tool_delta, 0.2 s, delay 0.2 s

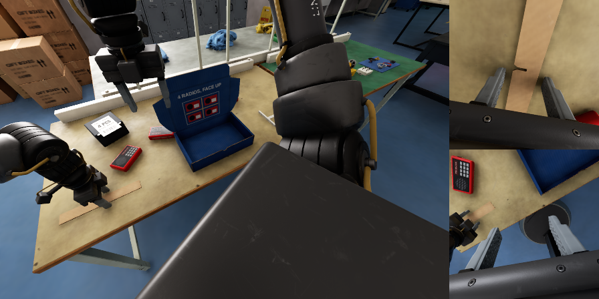R -182 240 339, 0 100 0, 98 0 21, 70. L -410 540 225, 0 100 0, -50 0 86, 54. Base. Head -52 51. Camera 552, 0 78 63, 100 0 0

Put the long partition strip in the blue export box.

L500500501500500500478
